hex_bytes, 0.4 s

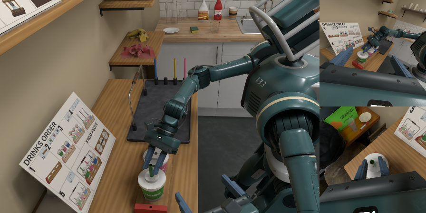R -62 651 593, -42 73 -54, -79 0 61, 32. L 75 497 383, -37 16 91, 92 0 38, 110. Base. Camera 827, -3 57 82, 100 5 0

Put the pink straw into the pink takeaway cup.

88E82F6DA800800800B6A800800800800800800000800800800
